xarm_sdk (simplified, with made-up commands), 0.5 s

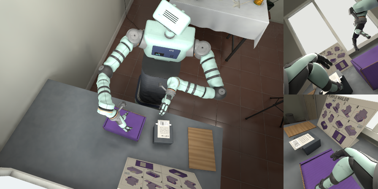R 638 -154 942, -48 36 -80, 85 40 -33, 79, tips 13 -7 104, 18 85 105, 4 85 105. L 530 28 928, 61 -30 -73, -78 -6 -63, 55, tips 13 -6 105, 18 -75 105, 3 -73 105. Base. Camera 904 -81 1863, -44 -3 -90, -17 98 6
right.set_servo_cartesian([638.2, -153.5, 942.1, -157.8, -30.1, 103.8])
right.set_gripper_position(835)
right.move_thumb(13.0, -6.7, 104.3)
right.move_index(17.7, 84.9, 105.2)
right.move_middle(3.9, 85.3, 105.0)
left.set_servo_cartesian([530.0, 27.9, 928.4, -139.4, -15.6, -98.5])
left.set_gripper_position(579)
left.move_thumb(13.0, -6.5, 104.7)
left.move_index(17.9, -74.8, 105.4)
left.move_middle(3.3, -73.0, 105.3)
base.move(0.0, 0.0, 0.0)

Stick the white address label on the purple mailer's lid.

right.set_servo_cartesian([638.4, -154.1, 941.8, -157.8, -30.1, 103.8])
right.set_gripper_position(834)
right.move_thumb(13.1, -6.8, 104.3)
right.move_index(17.7, 84.8, 105.2)
right.move_middle(3.9, 85.1, 105.0)
left.set_servo_cartesian([533.5, 54.8, 927.5, -129.3, -16.6, -101.7])
left.set_gripper_position(382)
left.move_thumb(13.3, -11.7, 104.6)
left.move_index(17.8, -67.7, 105.4)
left.move_middle(3.3, -68.4, 105.3)
base.move(-0.1, -0.1, 0.0)
